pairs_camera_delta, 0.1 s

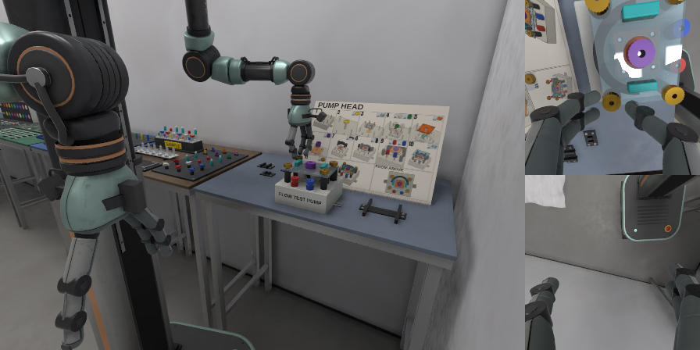R -168 129 338, 1 94 35, 23 -35 91, 126, tips 0 -75 146, 12 74 147, -12 74 147. L 115 -72 873, 1 94 35, -65 27 -71, 29, tips 0 24 145, 12 -22 147, -12 -23 147. Base. Camera 374, -2 -94 -35

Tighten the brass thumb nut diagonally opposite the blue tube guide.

R: position x=+0 y=+0 z=+0 rotation rx=+0.1 ry=+0.0 rz=+0.0 | L: position x=+0 y=+8 z=+2 rotation rx=+0.0 ry=+0.1 rz=+0.0 grip=-6 thumb thumb_x=+0 thumb_y=-4 thumb_z=+0 index index_x=+0 index_y=+5 index_z=+0 middle middle_x=+0 middle_y=+4 middle_z=+0
